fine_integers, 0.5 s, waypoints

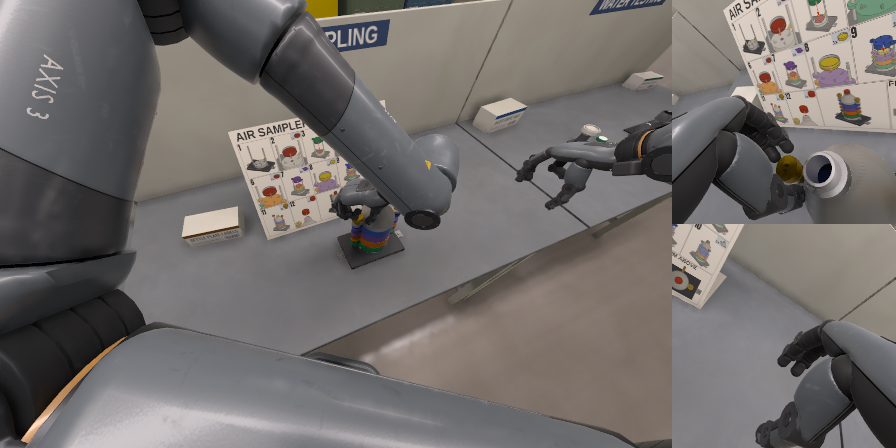R 542 -343 237, 1 0 -100, 93 37 1, 65, tips 17 6 123, 27 88 125, 6 88 125, -13 41 67. L 444 28 171, 0 0 -100, -23 -97 0, 36, tips 16 -20 123, 26 -72 125, 6 -73 125, -13 -41 66. Base. Camera 122 14 584, 57 12 -81, 20 -98 0
54169,-34283,23716,17622,25944,53,6525,1691,590,12340,2727,8750,12489,560,8779,12486,-1313,4059,6691,44439,2824,17139,-31193,3588,-67,3552,1641,-2031,12341,2582,-7212,12472,560,-7254,12456,-1316,-4054,6552,0,0,0

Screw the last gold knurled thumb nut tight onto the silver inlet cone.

54132,-34280,23730,17622,25944,57,6551,1684,622,12340,2767,8762,12490,560,8794,12488,-1334,4058,6620,44463,2803,17122,-31208,3639,-46,2438,1649,-2614,12353,2580,-6698,12473,560,-6754,12456,-1316,-4056,6646,-2,0,5
